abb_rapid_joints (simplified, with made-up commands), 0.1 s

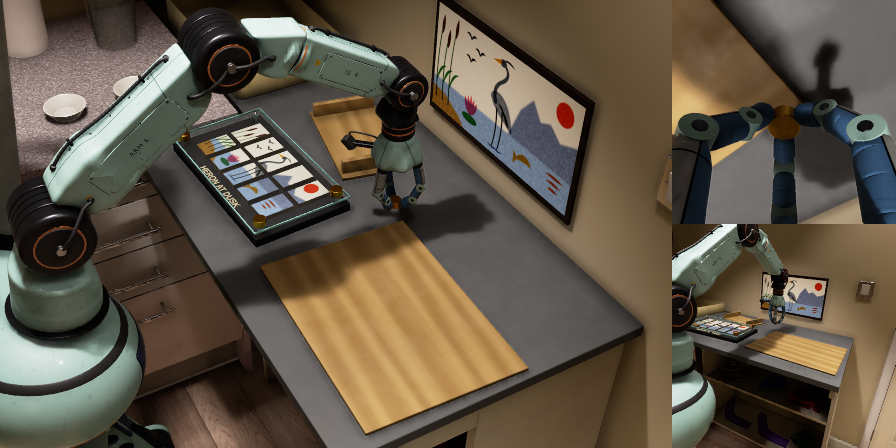R joints -4 38 75 0 60 -20, 588 46 74, 0 1 -100, 91 42 0, 19, tips 0 -17 146, 15 9 146, -15 9 146. Torso joints 286. Base. Camera -19 -1202 1171, 28 71 -64, 93 -36 0
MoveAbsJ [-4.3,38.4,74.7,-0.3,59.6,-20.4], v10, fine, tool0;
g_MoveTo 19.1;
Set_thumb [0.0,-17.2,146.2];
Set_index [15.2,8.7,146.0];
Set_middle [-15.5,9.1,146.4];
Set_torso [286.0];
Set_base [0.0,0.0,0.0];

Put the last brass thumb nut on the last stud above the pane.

MoveAbsJ [-9.1,36.8,77.4,-1.0,58.9,-35.8], v300, fine, tool0;
g_MoveTo 4.4;
Set_thumb [0.0,-8.5,142.3];
Set_index [4.5,2.4,140.2];
Set_middle [-3.8,2.0,140.5];
Set_base [-0.2,-0.2,0.0];
